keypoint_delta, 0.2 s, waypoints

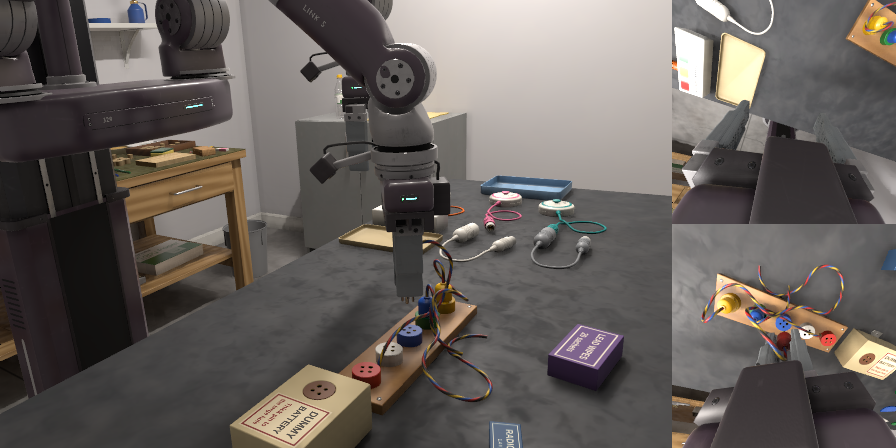R 67 252 591, 1 100 0, -3 0 -100, 21. L 44 158 868, 0 100 0, -38 0 -92, 94. Camera 341, -2 29 96, 100 6 0

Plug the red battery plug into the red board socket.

R495492494494500480505500522 L500500500
